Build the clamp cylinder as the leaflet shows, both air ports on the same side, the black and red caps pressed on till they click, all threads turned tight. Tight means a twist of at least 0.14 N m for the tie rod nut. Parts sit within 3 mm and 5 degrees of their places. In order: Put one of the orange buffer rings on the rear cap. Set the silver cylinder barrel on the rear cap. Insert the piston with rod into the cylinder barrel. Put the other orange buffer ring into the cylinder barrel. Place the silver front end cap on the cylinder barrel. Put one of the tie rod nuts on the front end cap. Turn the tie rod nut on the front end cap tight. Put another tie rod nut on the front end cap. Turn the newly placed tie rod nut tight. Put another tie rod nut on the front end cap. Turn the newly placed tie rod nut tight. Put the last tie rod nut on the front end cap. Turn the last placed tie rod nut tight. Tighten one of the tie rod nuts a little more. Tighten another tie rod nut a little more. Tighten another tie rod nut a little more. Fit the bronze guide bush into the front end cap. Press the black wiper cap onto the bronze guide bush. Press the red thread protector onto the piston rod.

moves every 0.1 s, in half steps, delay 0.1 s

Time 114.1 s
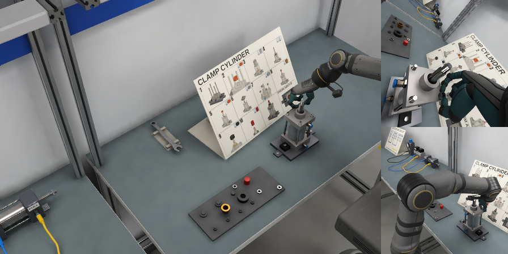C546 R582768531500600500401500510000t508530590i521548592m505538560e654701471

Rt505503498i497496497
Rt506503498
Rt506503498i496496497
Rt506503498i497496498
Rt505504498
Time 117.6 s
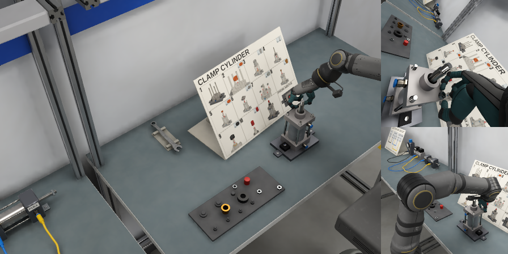C546 R582768531500600500401500510005t506526590i524550592m505538560e654701471

Rt505505499i496494498
hold
Rt504503499
Rt505503499i497496498
Rt505503498i496496497
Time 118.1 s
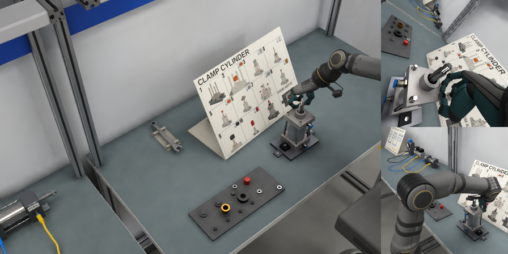C546 R582768531500600500401500510000t509530590i522547592m505538560e654701471

Rt506503498
Ri496496497
Rt505504498
hold
Rt502499500i499500500
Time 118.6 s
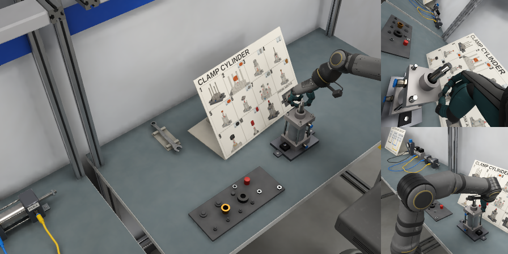C546 R582768531500600500401500510002t514528591i516549592m505538560e654701471

Rt502498499i500503500
Rt501497499i499505500
Rt499498499i501504499
Rt495499500i505502500
Rt491500500i508499500
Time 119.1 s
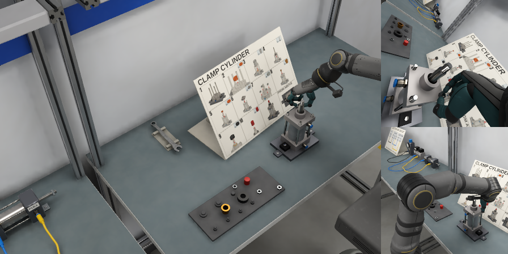C546 R582768531500600500401500510007t516525590i515553592m505538560e654701471

Rt490502500i508497500
Rt494503500i505496500
Rt499505500i500494499
Rt504507499i497493498
Rt505507499i496493498
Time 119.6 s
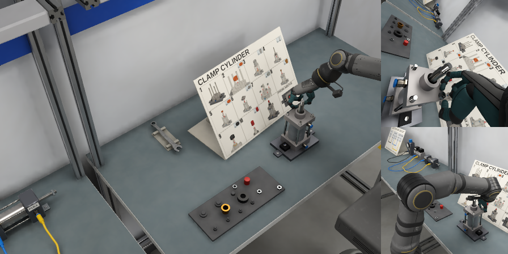C546 R582768531500600500401500510003t506527590i524549592m505538560e654701471

Rt505504499
Ri497495498
Rt505503499i496496498
Rt505503498
Rt506503498i496496497
